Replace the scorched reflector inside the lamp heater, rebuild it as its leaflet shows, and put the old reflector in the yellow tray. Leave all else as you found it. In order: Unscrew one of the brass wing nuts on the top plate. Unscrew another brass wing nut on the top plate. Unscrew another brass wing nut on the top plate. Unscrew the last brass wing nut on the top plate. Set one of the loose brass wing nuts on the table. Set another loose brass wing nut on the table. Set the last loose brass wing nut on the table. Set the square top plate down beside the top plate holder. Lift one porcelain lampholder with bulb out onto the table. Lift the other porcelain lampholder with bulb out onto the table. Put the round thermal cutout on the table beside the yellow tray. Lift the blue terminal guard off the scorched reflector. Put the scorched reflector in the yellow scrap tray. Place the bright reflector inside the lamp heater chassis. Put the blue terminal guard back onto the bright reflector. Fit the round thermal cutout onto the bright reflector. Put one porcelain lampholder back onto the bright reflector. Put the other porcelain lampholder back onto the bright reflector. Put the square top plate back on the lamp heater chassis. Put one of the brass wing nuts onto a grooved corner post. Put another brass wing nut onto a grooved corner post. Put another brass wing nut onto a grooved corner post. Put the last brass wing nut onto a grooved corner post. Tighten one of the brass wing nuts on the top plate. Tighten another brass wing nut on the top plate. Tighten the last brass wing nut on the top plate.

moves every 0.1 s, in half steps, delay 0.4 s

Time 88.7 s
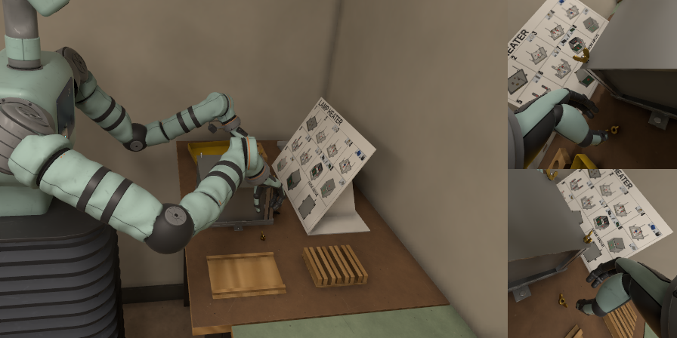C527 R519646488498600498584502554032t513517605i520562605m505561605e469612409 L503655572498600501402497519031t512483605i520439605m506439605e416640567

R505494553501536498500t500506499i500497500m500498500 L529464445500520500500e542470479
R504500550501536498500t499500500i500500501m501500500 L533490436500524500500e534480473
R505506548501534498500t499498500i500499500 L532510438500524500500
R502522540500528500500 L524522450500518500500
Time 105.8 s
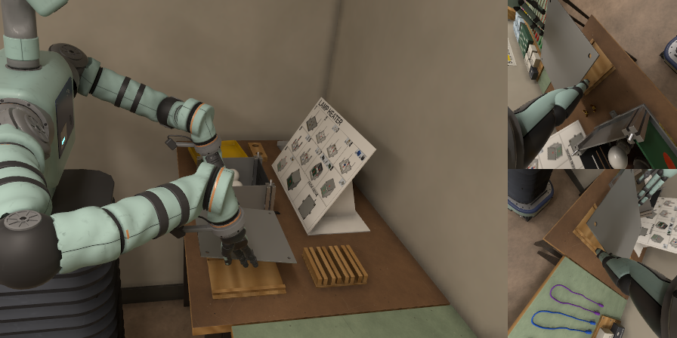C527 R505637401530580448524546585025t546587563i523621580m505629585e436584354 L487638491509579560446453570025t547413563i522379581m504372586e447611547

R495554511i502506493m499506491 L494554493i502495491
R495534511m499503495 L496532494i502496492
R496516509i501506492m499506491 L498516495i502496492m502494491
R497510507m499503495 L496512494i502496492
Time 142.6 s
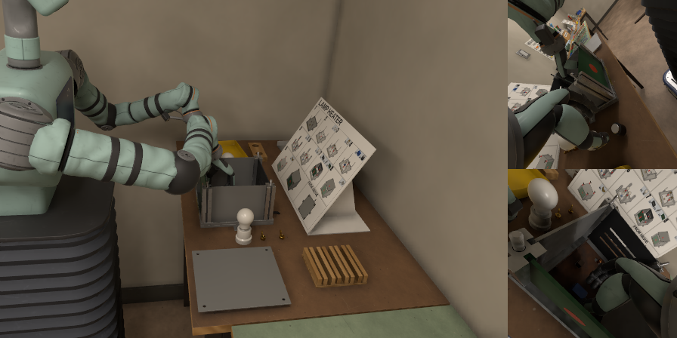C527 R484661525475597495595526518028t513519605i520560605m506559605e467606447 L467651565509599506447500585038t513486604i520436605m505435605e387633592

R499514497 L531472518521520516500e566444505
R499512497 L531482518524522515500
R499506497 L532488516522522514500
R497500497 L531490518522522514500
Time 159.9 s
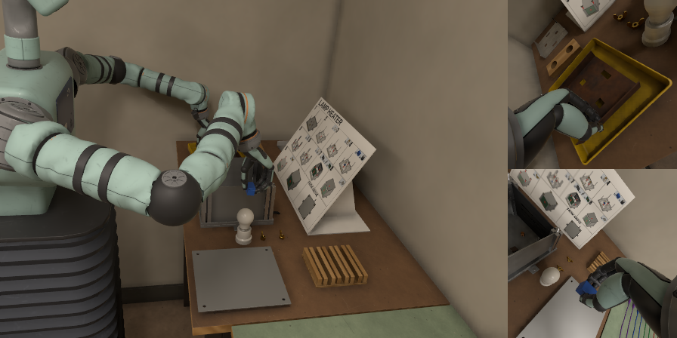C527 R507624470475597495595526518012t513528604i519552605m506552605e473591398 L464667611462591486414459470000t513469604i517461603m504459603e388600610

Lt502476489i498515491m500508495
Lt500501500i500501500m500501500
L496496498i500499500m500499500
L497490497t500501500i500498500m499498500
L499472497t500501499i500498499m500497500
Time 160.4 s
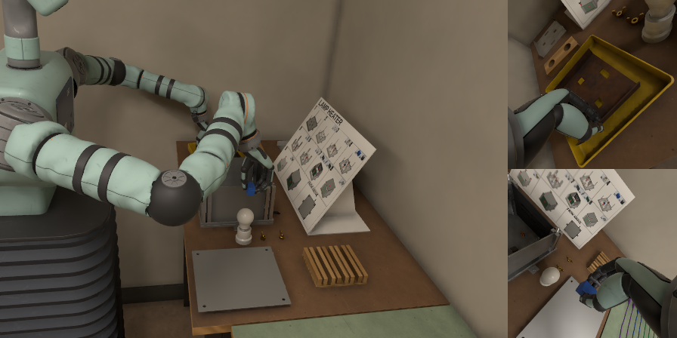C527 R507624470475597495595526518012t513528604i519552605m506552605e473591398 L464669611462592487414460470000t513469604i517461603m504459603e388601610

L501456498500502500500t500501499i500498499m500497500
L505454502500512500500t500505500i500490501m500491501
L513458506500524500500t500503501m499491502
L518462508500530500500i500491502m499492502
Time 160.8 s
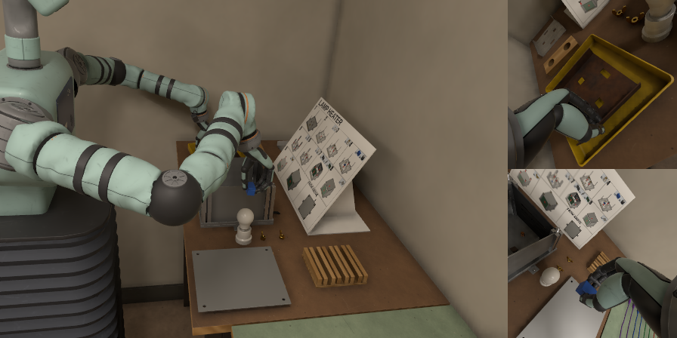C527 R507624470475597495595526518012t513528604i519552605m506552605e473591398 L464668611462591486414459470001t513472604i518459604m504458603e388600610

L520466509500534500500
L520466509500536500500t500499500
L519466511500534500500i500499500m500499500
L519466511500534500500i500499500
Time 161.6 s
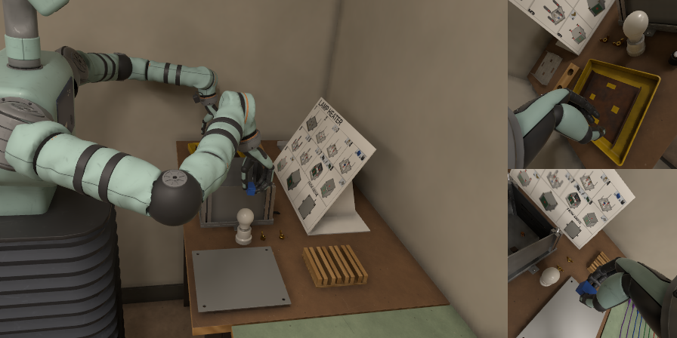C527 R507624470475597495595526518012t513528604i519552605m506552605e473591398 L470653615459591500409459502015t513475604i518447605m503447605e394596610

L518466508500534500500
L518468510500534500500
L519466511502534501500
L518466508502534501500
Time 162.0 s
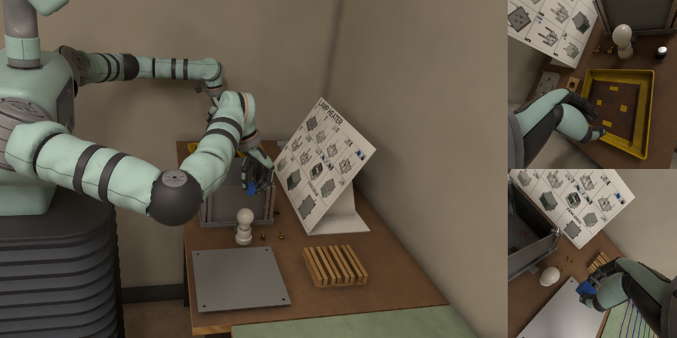C527 R507624470475597495595526518012t513528604i519552605m506552605e473591398 L475645618461591513413459529016t513475604i518447605m504447605e402595607

L518466508501534498500
L518466510501534498500
L517464512502534501500
L518466510502536501500
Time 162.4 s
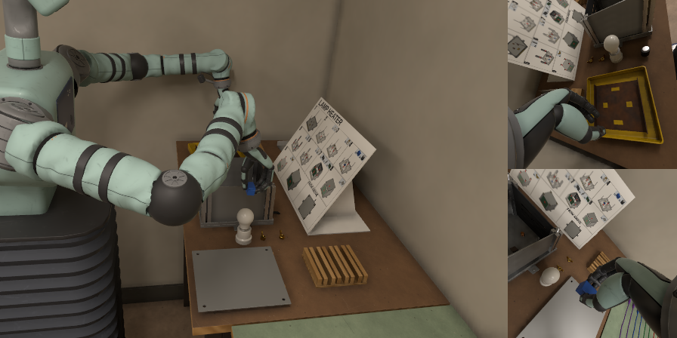C527 R507624470475597495595526518012t513528604i519552605m506552605e473591398 L479639621465591521423459549016t513475604i518447605m504447605e408594605

L518466508502536501500
L518464510503534499500
L516466509503532499500
L507478503502520501500
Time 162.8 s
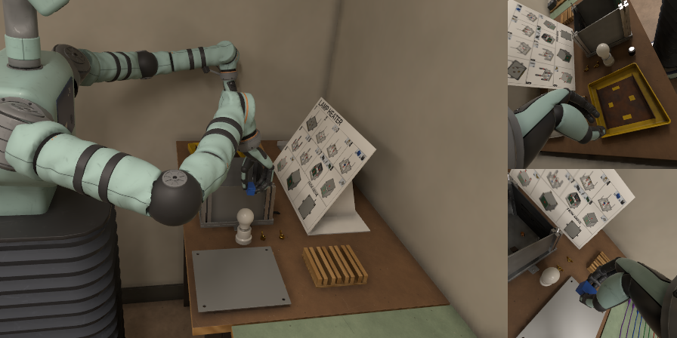C527 R507624470475597495595526518012t513528604i519552605m506552605e473591398 L484633624472591529438460567016t513475604i518447605m504447605e417591601

hold
hold
hold
hold
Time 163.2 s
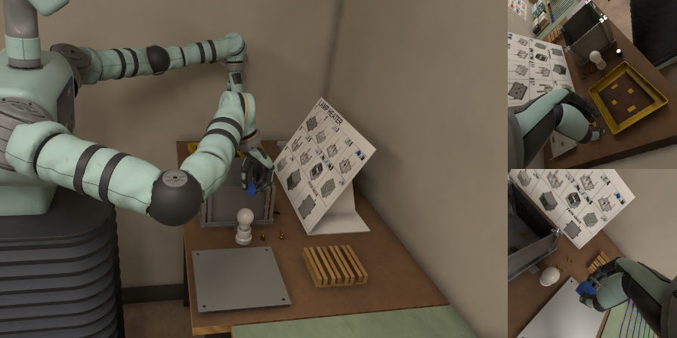C527 R507624470475597495595526518012t513528604i519552605m506552605e473590398 L489626627481591536458460581016t513475604i518447605m504447605e428584594

hold
L497496492
L495496491
hold
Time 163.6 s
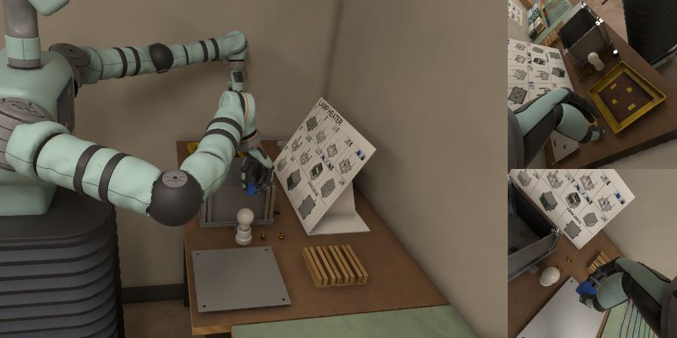C527 R507624470475597495595526518012t513528604i519552605m506552605e473590398 L489625627482591537460459582016t513475604i518447605m504447605e430583593

hold
hold
hold
Le511510490
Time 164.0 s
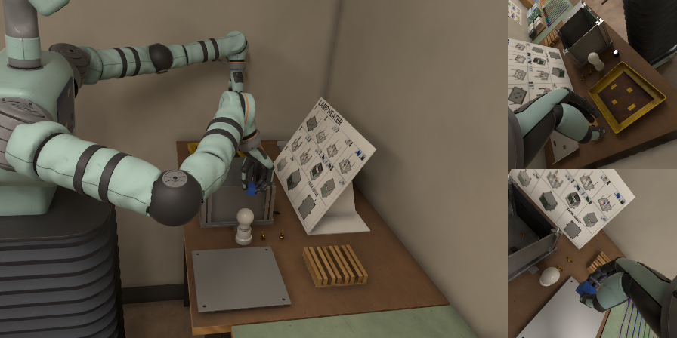C527 R507624470475597495595526518012t513528604i519552605m506552605e473590398 L489625627482591537460459582016t513475604i518447605m504447605e429583594

Le515516485
Le515516485
Le516512483
Le516510483
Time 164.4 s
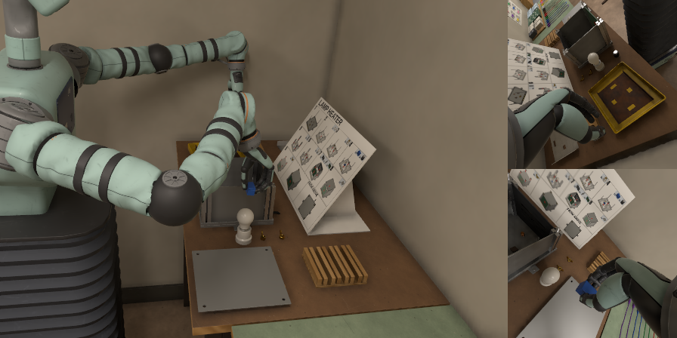C527 R507624470475597495595526518012t513528604i519552605m506552605e473590398 L489625627482591537460459582016t513475604i518447605m504447605e429583594

Le516508483
Le516506483
Le517504481
L498494495e517502481
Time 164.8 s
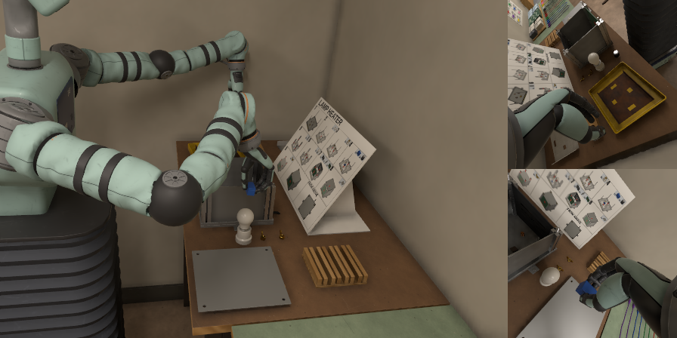C527 R507624470475597495595526518012t513528604i519552605m506552605e473591398 L489625627482591537460459582016t513475604i518447605m504447605e431587591

Le514498484
hold
hold
hold
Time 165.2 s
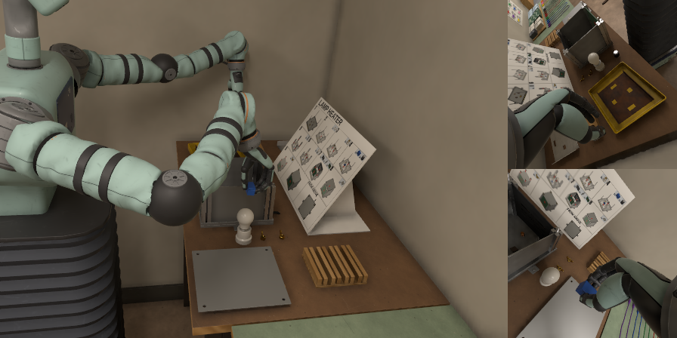C527 R507624470475597495595526518012t513528604i519552605m506552605e473590398 L489626627482591536460459582016t513475604i518447605m504447605e434589588

Rt501518493m499491496
hold
L495496496
hold
R496496498e503508503 Le502508501
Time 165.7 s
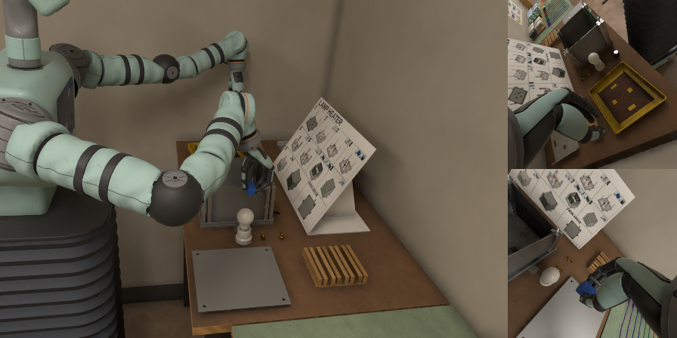C527 R507624470475597495595526518012t513528604i519552605m506552605e473590398 L489625627482591537460459582016t513475604i518447605m504447605e436589586

Re505510502
R499496497
Re505504502 L495492496e505512498
Re505506502 Le507518499
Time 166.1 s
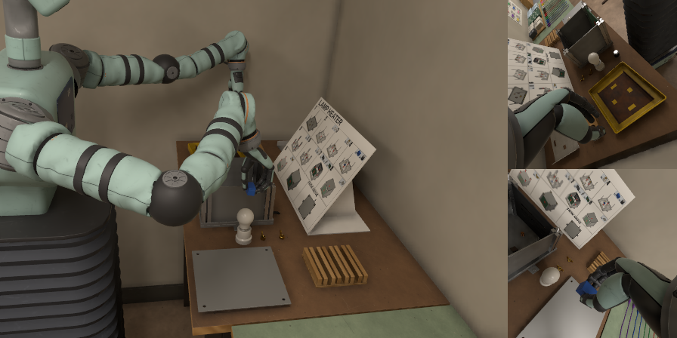C527 R507624470475597495595526518012t512528604i519552605m505552605e473591398 L489625627482591537460459582016t513475604i518447605m504447605e436589586

Re508510501 Le510518498
Re507508503 Le510514498
Re507508503 Le510516498
Re508506501 L495496496e511516496
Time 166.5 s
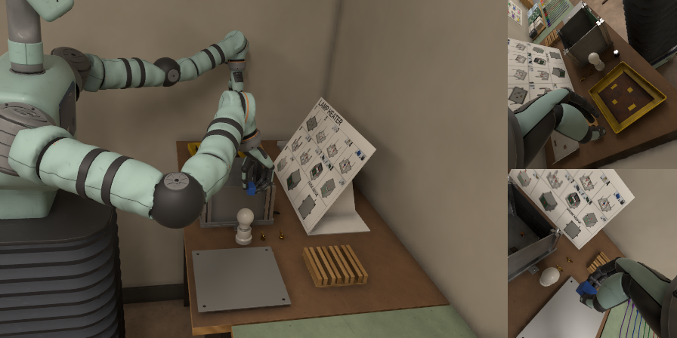C527 R507624470475597495595526518012t512528604i519552605m505552605e474592398 L489625627482591537460459582016t513475604i518447605m504447605e437592586

Re508506501 Le505514502
Re507508503 Le492514518
Re507508503 Le484514526
hold
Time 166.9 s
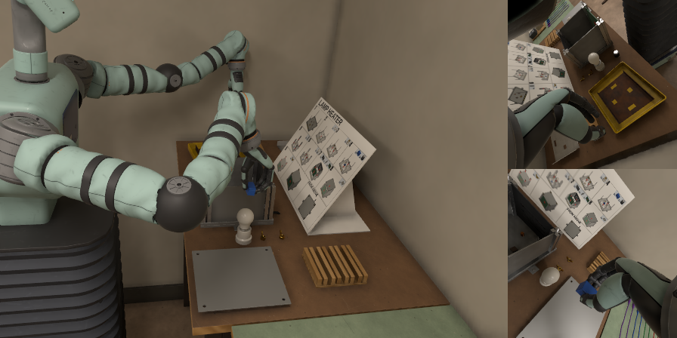C527 R507624470475597495595526518012t512528604i519552605m505552605e475593398 L489625627482591537460459582016t513475604i518447605m504447605e439596586

Re505506502 L493498495498500499500e491508516
L493496495e491508516
Le496506509
R498498499
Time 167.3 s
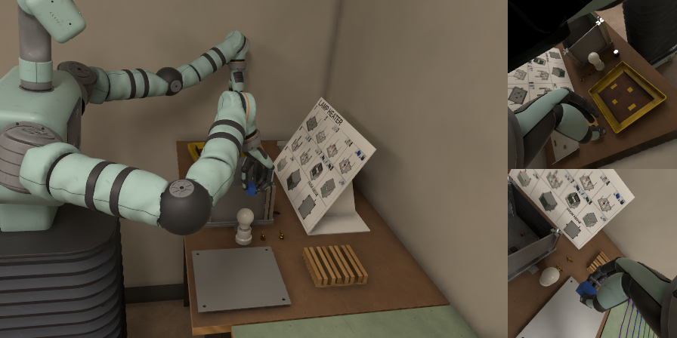C527 R507624470475597495595526518012t512528604i519552605m505552605e477594398 L489625627482591537460458582016t513475604i518447605m504447605e438600589

hold
R497498497
hold
hold
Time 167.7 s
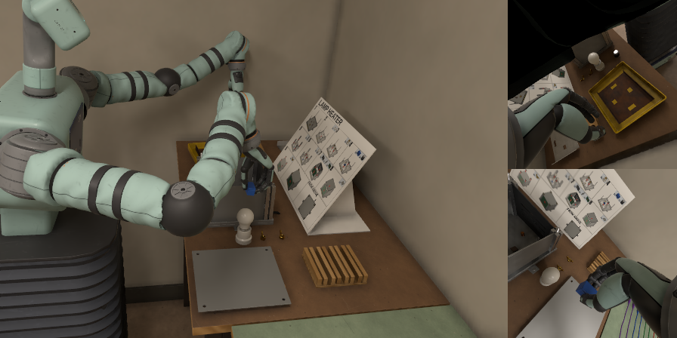C527 R507624470475597495595526518012t512528604i519552605m505552605e478595398 L489625627482591537460459582016t513475604i518447605m504447605e436601592

Rt503518493
R498498499 B500503497
B502512489
B504524479
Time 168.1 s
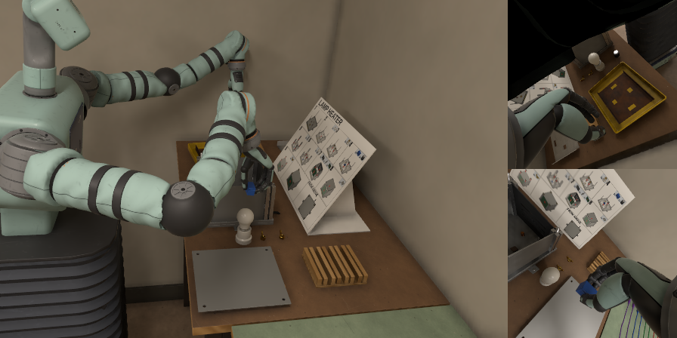C527 R507624470475597495595526518012t512528604i519552605m505552605e478595398 L489625627482591537460459582016t513475604i518447605m504447605e436601592

B506535469
B508544459
B510552452
B511558448
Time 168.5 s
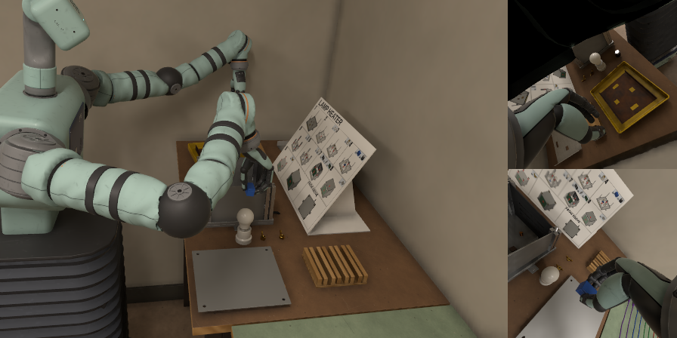C527 R507624469475597496595526516012t513528604i519552605m505552605e476595399 L493624626483591538462459583016t513475604i518447605m504447605e437601593

B512562444
B513563443
B513561445
B511558447
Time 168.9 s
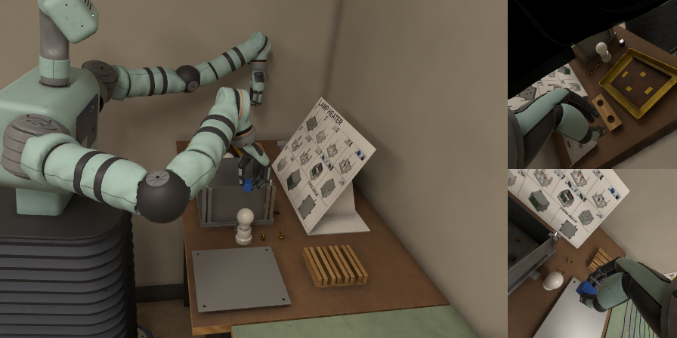C527 R505624475474597499597526503012t513528604i519552605m505552605e467595407 L511625633488591539473459587016t513475604i518447605m504447605e451601604

B510552453
B508544461
B506534469
B504523479
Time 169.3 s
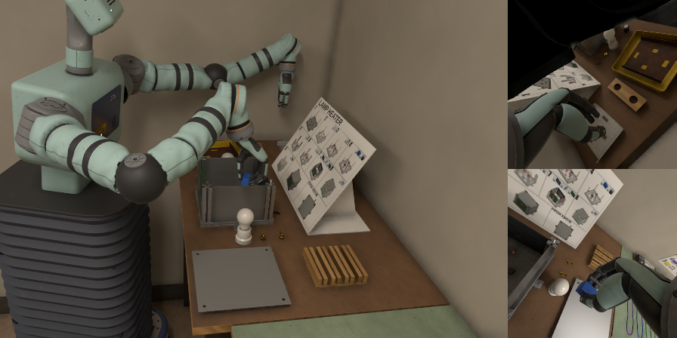C527 R504624482475597503596526487012t513528604i519552605m505552605e455595420 L538626636494591540489459591016t513475604i518447605m504447605e473601618

B502511490
hold
hold
hold
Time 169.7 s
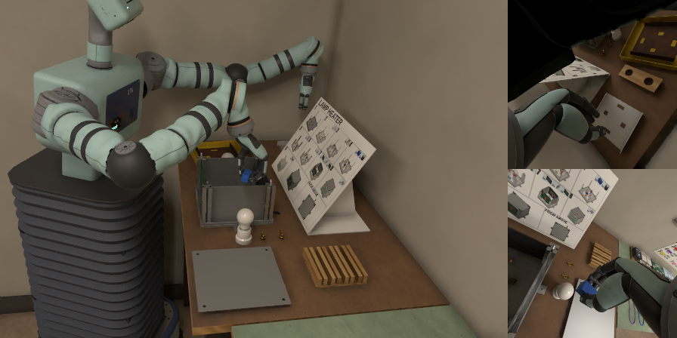C527 R505624486475597506594526476012t513528604i519552605m505552605e447595431 L555626635499591541499459591016t513475604i518447605m504447605e490601625

hold
hold
hold
hold
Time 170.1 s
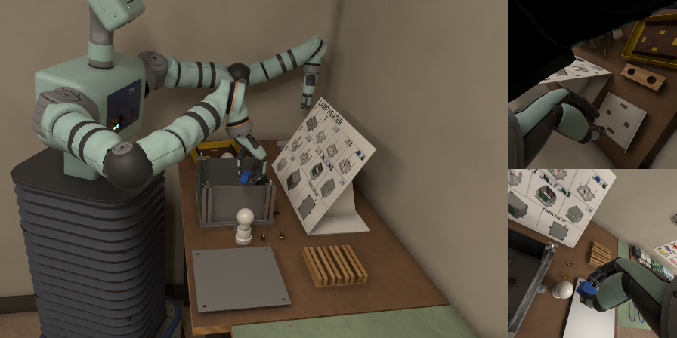C527 R504624485475597507593526475012t513528604i519552605m505552605e446595432 L556625634500591541500459591016t513475604i518447605m504447605e493601626

hold
L490522510506490500500e496518510
L489554528512482502500e487534520
L491572538516478501500e485540523
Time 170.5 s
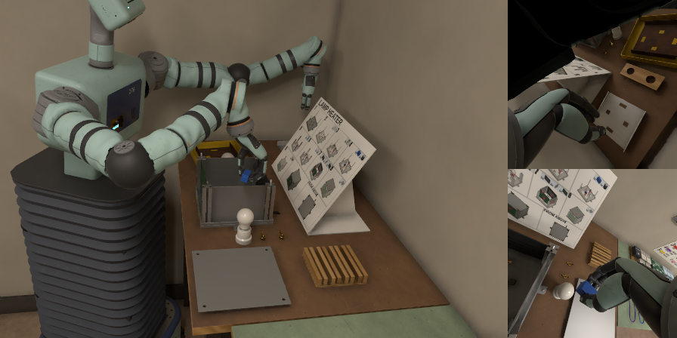C527 R504624486475597506593526475012t513528604i519552605m505552605e446595433 L556626635499591541500459591016t513475604i518447605m504447605e493601626

L493576540516474501500
L493570536516476499500
L493556528514480500500
L493532516508488500500
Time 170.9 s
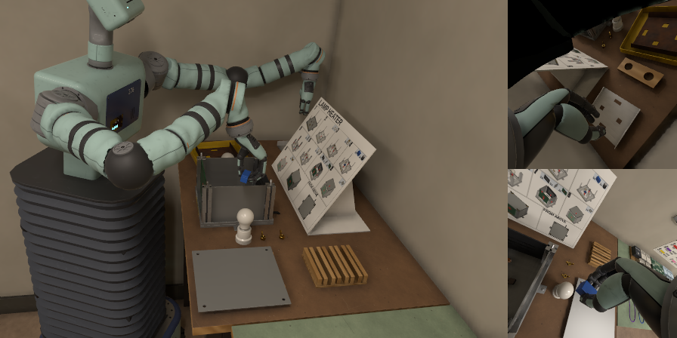C527 R504624485475597507593526475012t513528604i519552605m505552605e446595433 L555633638495589546492454588016t513475604i518447605m504447605e491605628

L492508504
L494498500
hold
hold
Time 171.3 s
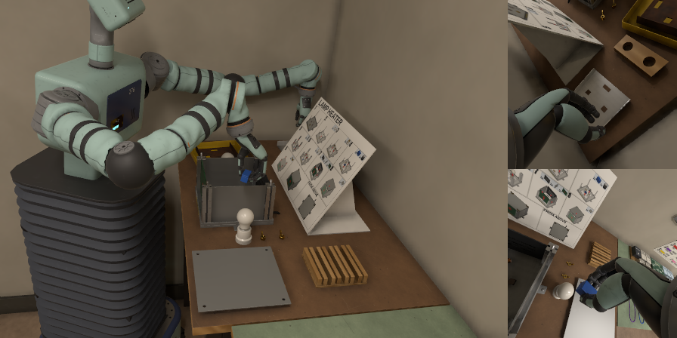C527 R504624485475597506593526475012t513528604i519552605m505552605e446595433 L555648646485583554478444580016t513475604i518447605m504447605e489612631

hold
hold
hold
L496494498
hold
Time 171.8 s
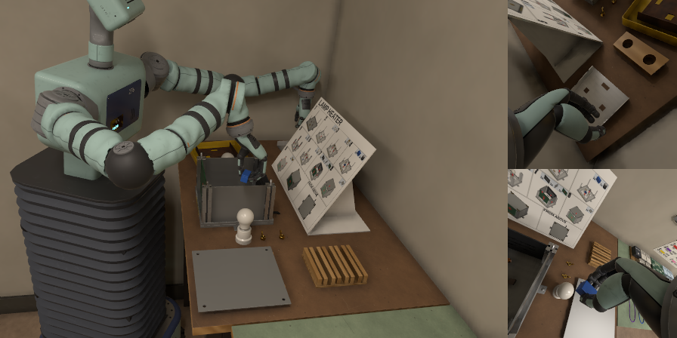C527 R504624485475597506593526475012t513528604i519552605m505552605e446595433 L554649647485583554478444580016t513475604i518447605m504447605e488613632

hold
hold
hold
Le506502486
Le507506478
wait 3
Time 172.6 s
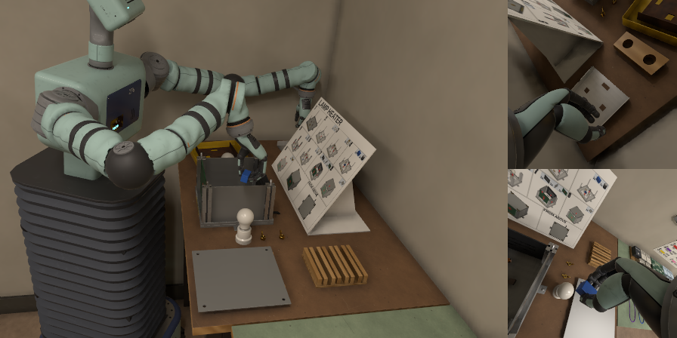C527 R504624485475597506593526475012t513528604i519552605m505552605e446595433 L555649647485583554478444580016t513475604i518447605m504447605e488612632

L494522502
L492550504
L492564506
L492568508
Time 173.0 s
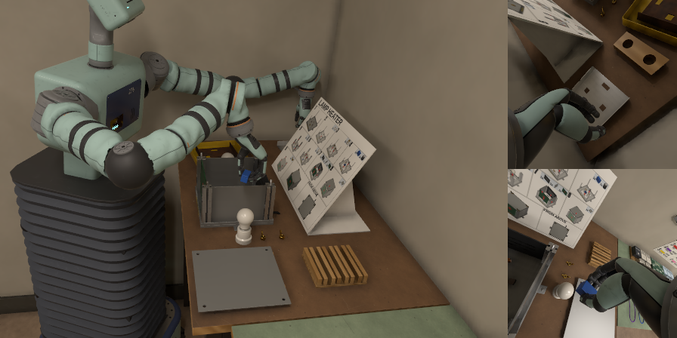C527 R504624485475597506593526475012t513528604i519552605m505552605e446595433 L555649647485583554478444580016t513475604i518447605m504447605e489614629

L492552506
L494534502
L496524500
L496518498
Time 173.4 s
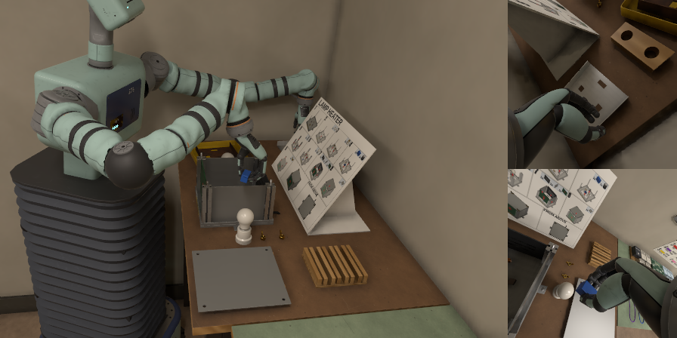C527 R504624485475597506593526475012t513528604i519552605m505552605e446595433 L554661648485583554478444580016t513475604i518447605m504447605e487618630

L496508496
L496500498
Lm500498501
Li500499500
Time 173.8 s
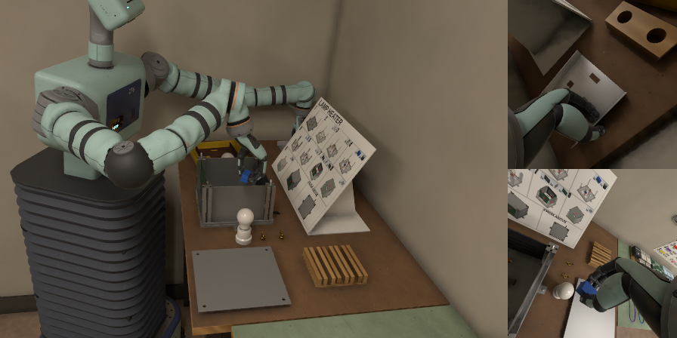C527 R504624485475597506593526475012t513528604i519552605m505552605e446595433 L554669649485583554478444580016t513475604i518447605m504447605e487619630

Lt500497500i500502500m500501501
Lt500495500i500504500m500503501
Lm500504500
L494498498t500495500i500504500m500505500
Lt500496500i500504500m500505500
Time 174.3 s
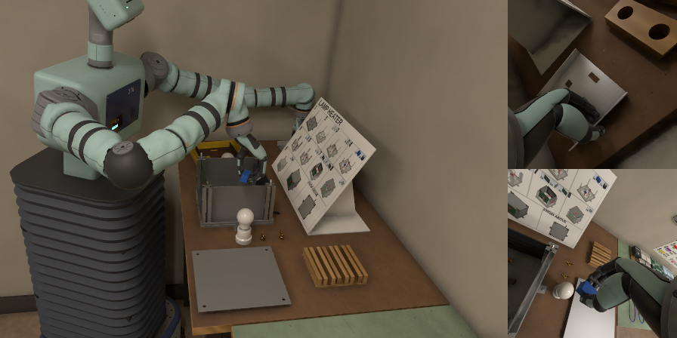C527 R504624485475597506593526475012t513528604i519552605m505552605e446595433 L554670649485583554478444580014t513475604i518447605m504448605e487619629

Lt500496500i500504500m500499500
Lt500501500i500505500
L494488498
L496478498t502480492i499512495m500508497
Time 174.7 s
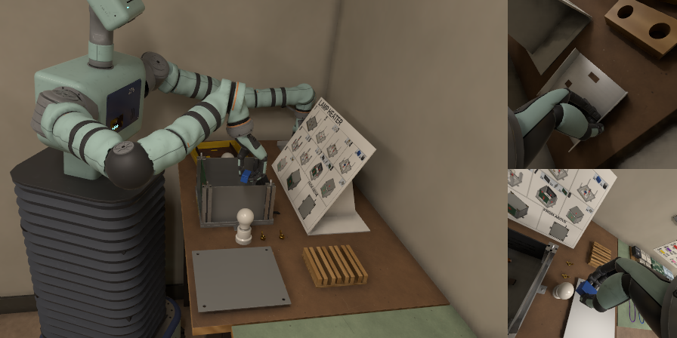C527 R504624485475597506593526475012t513528604i519552605m505552605e446595433 L554671649485583554478444580005t513470605i518452605m504453605e487620629

L498466494t505462478i498522487m500515494
Rt501518494 L498456488t509454464i498529478m501518490
L498446486t509456465
L497438484t509456465i498526481
